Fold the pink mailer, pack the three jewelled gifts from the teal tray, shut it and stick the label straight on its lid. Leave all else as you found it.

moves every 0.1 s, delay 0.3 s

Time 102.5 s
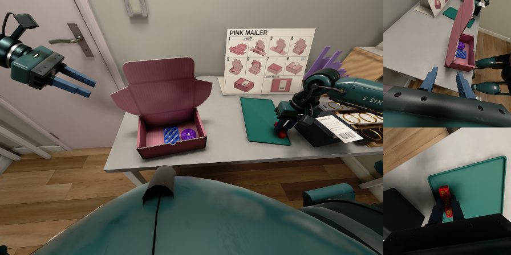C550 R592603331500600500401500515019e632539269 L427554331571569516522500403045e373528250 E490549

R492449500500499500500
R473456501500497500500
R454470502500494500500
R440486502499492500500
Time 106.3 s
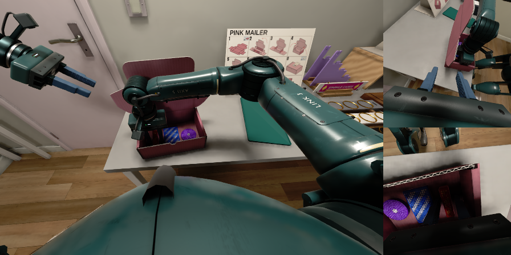C550 R468603319500600500402500478034e542541321 L427554331571569516522500403045e373528250 E490549

R500481500503500501500
R500466499506500502500
R501453498509500502500
R511452499507505504500
R528461503502513507500
R544475507496521510500
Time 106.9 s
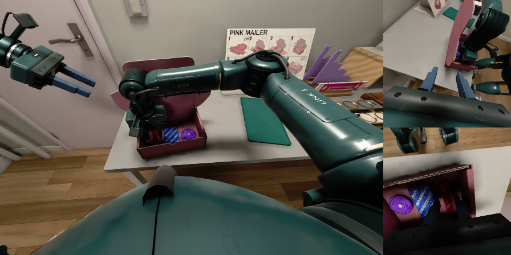C550 R468596319499600505402500478034e543537321 L427554331571569516522500403045e373528250 E490549

R552486508492525511500e569500498
R555493509490527512500
R555494510490528512500
R556495510489528512500
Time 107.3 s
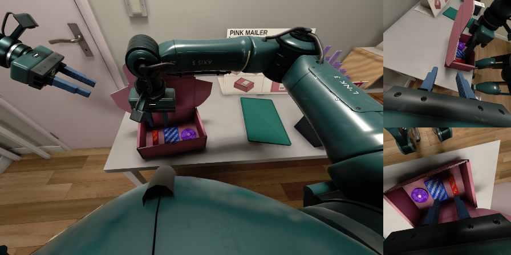C550 R478580320491599510401491494034e557529322 L427554331571569516522500403045e373528250 E490549

R555494510489527512500
R553491514488528513500
R549487520486528514500
R540482527483527515500 L502502498502499501500
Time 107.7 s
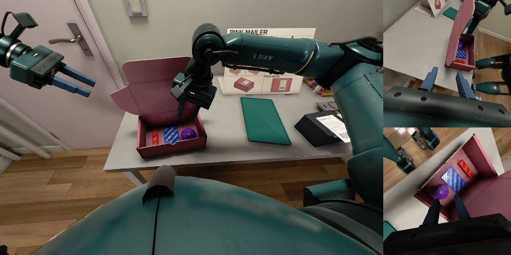C550 R500577324476597502409476535034e588532316 L427554331571569516522500403045e373528250 E490549

R530477533481525517500 L506506493505498502500
R522473538479524518500e511500487 L511511492507498501500
R518470540479522518500 L517514495506498501500
R506478535482519516500 L521516501504499501500
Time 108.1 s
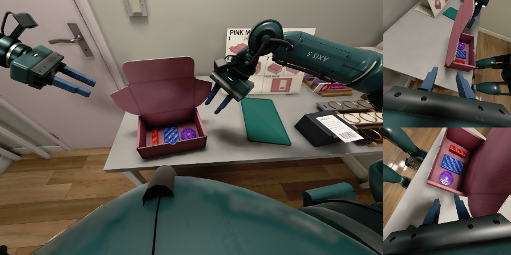C550 R520571332456590497437472572034e610537302 L427554331570569517523501403045e373528250 E490549

R488494523486514512500 L524515505
R474508510492508507500 L523514507
R468515500 L523514507
R471517496499501500500 L521512506
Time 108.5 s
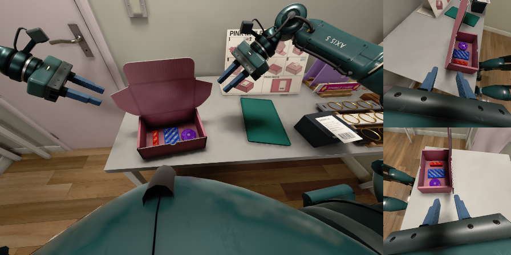C550 R527561347433574490469485594034e613538299 L434560329568569525525509404045e371531246 E490549

R476514496 L517509505
R485509497 L510506503
R493504498 L504503501
R498501499501500500500
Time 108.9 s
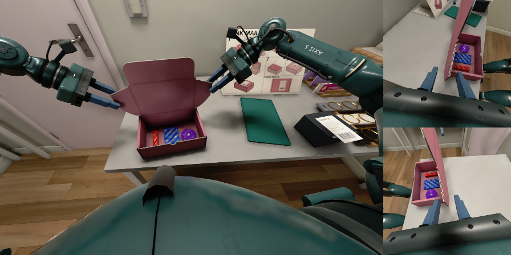C550 R516566349428569490477491597034e608541304 L443566332568569525525509404045e373532251 E490549

R500500500 L500500500
hold
hold
R500499500500500500466 L500500500500500500460
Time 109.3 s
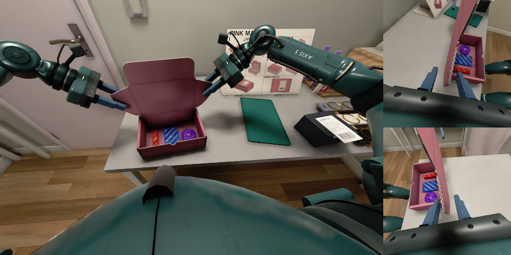C550 R512568348429569490477491597034e606542305 L446567333568569525525509404045e374532253 E490549

L500500500500500500460
L500500500500500500460
L500500500500500500467
hold
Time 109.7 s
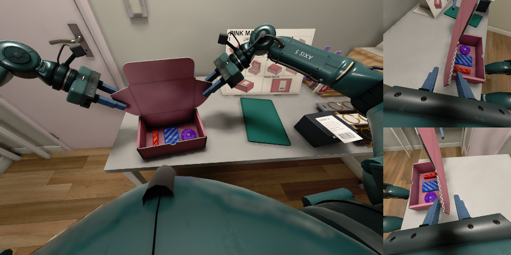C550 R512568348429569490477490597030e606542305 L446567333568569525525509404037e374532253 E490549

hold
hold
hold
R500500500500502500500 L500500499500498500500
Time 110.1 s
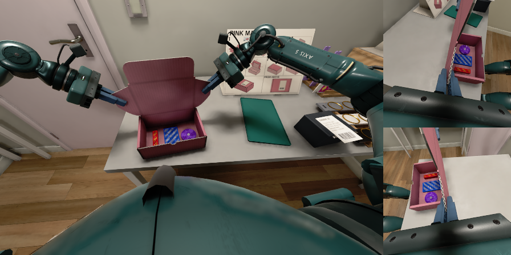C550 R512568348429569490477490597002e606542305 L446567333568569525525510404003e374532253 E490549

R502501497501514501500 L501500497501487499500e495495486
R504502493501526503500 L502501494501476498500
R504502490501532503500e526492474 L503501492501470497500
R502502491499531503500e519489478 L503501493500470497500
